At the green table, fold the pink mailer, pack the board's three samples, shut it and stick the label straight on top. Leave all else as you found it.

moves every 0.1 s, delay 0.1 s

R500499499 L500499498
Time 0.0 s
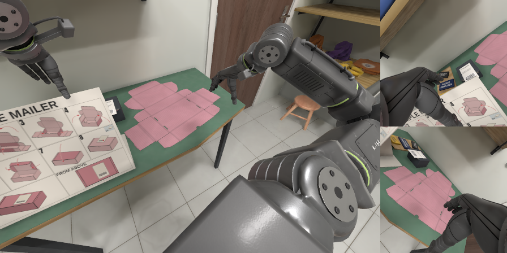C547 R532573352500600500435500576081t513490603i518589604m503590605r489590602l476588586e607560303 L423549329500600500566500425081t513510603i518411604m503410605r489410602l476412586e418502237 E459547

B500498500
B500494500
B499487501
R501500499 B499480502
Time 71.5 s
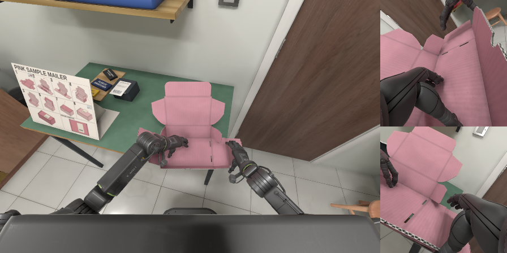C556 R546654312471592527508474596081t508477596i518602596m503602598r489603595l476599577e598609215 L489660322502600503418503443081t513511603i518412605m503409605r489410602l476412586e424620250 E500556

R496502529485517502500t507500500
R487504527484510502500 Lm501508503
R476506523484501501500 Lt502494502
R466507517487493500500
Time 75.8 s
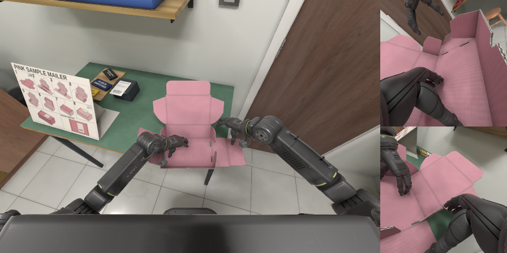C556 R541636330483598504444487582081t512488602i518587604m503588605r489587602l476586586e609602253 L490660322503600503418504443081t513510603i518412605m503409605r489410602l476412586e425620250 E500556

R489500502512480491500t500510502i500491501m500487501r500488500
R490502502512480492500i500489500m500487500r500488500l500498501 Lm501518502
R492504501512480492500t500505500i500488500m500488500r500488500l500498501
R492504501512480491500t500508500i500490500m500495500r500495500l500493503
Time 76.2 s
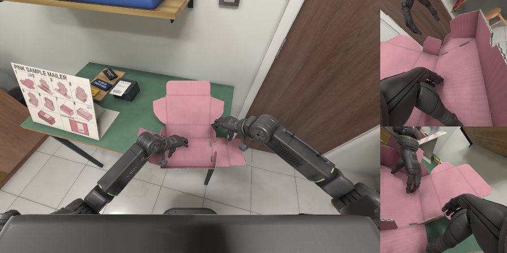C556 R538636332491599514427483566062t512498605i518574605m503572605r489572602l477581589e609600256 L490660322503600503418504443081t513510603i518412605m503410605r489410602l476412586e425620250 E500556

R493505500513480491500t500511500i500495500m500495500r500495500l500488503
R493505500513480491500t500512500i500497500l500490502
R493506500512480491500t500503500i500498500m500498500l500492500
R493506500512480491500t501513499i500491499m500495499
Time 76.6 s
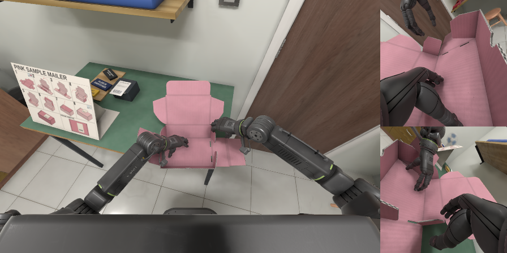C556 R536637332496596527413483546044t512509605i518566605m504566605r489566602l477570592e610598258 L490660322503600503418504443081t513510603i518412605m503410605r489410602l476412586e425620250 E500556

R493506500512480492500t500503500i500499500m500499500l500499500
R493506500512480492500t501510499i500496499m500498499 Lt500490503m501518502
R493506500512480492500t500498500i500504500m500502500
R494506500512480491500
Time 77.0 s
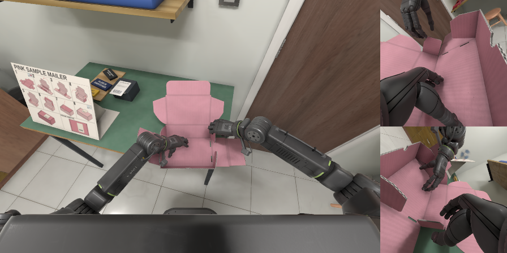C556 R534639332497592538404487524034t513516604i518562605m504564605r489566602l477568592e610597260 L490660322503600503418504443081t513511603i518412605m503410605r489410602l476412586e425620250 E500556

R494506500513480491500m500502501 Lm501519502
R494505500512481491500
R495504500509486494500 Lm501519501
hold
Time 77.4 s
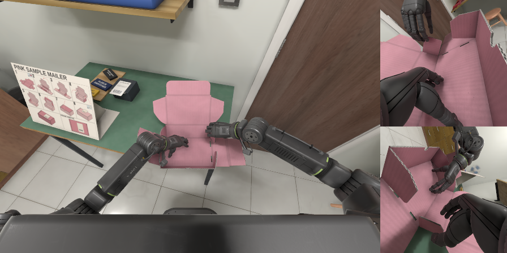C556 R532641333497587550400495501039t513513604i518565605m503566605r489566602l477568592e610595263 L490660322503600503418504443081t513511603i518412605m503410605r489410602l476412586e425620250 E500556

hold
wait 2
Lm501515502
R500502500t500503500i500498500m500497500r500497500l500498500
R500511500t500505500i500496500m500495500r500495500l500496500 Lm501512503
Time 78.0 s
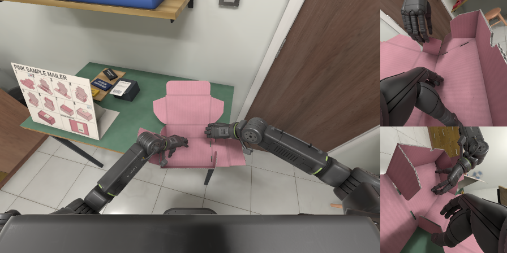C556 R532641333496585552400497497040t513513604i518565605m503566605r489566602l477568592e610595264 L490660322502600502418503443081t513510603i518412605m503414605r489410602l476412586e425620250 E500556

R500520501m500495500r500495500 Lt500491502
R499522501t500504500i500496500m500495500r500495500l500496500 Lm501511503
R498517501t500504500i500496500m500495500r500495500l500496500 Lt500492502m501510503
R498510501i500496500m500495500r500495500l500496500 Lm501509503
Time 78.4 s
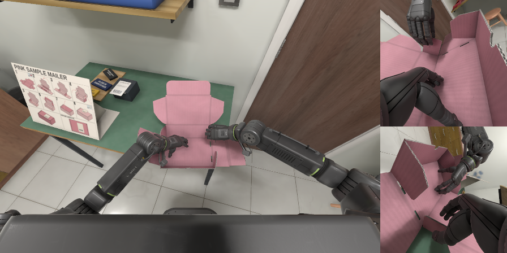C556 R532646333496585552400497497030t513518604i518561605m504561605r489560602l477564592e610596263 L490660322503600503418504443081t513510604i518412605m503414605r489410602l476412586e425620250 E500556

R498506501t500504500i500496500m500495500r500495500l500495500 Lt500493502
Rt500504500i500496500m500495500r500495500l500495500 Lm501508503
R499502500t500504500i500496500m500495500r500495500l500495500 Lm501507502
Rt500504500i500496500m500495500r500495500l500494500 Lt500494502m501506502
